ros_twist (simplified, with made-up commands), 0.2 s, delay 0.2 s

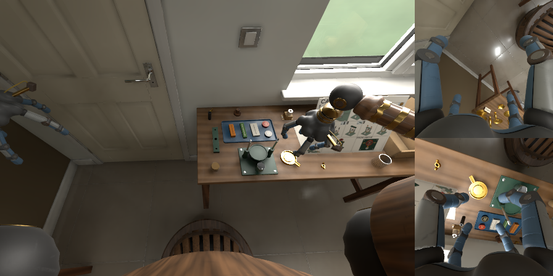R 492 -427 181, 5 4 -100, 50 87 7, 97, tips 0 -58 179, 58 0 179, 0 59 179, -58 0 179. L 500 608 316, 0 0 -100, 0 -100 0, 195, tips 0 110 179, 110 0 179, 0 -110 179, -110 0 179. Base. Camera 103 -3 854, 54 -3 -84, -5 -100 0

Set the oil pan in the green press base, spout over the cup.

right_twist: {linear: {x: 0.004, y: -0.014, z: -0.144}, angular: {x: -0.01, y: 0.05, z: 0.10}}
right_gripper: {position: 0.097}
right_thumb: {thumb_x: 0.000, thumb_y: 0.000, thumb_z: 0.000}
right_index: {index_x: 0.000, index_y: 0.000, index_z: 0.000}
right_middle: {middle_x: 0.000, middle_y: 0.000, middle_z: 0.000}
right_ring: {ring_x: 0.000, ring_y: 0.000, ring_z: 0.000}
left_twist: {linear: {x: 0.000, y: 0.000, z: 0.000}, angular: {x: 0.00, y: 0.00, z: 0.00}}
left_gripper: {position: 0.195}
left_thumb: {thumb_x: 0.000, thumb_y: 0.000, thumb_z: 0.000}
left_index: {index_x: 0.000, index_y: 0.000, index_z: 0.000}
left_middle: {middle_x: 0.000, middle_y: 0.000, middle_z: 0.000}
left_ring: {ring_x: 0.000, ring_y: 0.000, ring_z: 0.000}
cmd_vel: {linear: {x: 0.000, y: 0.000}, angular: {z: 0.00}}
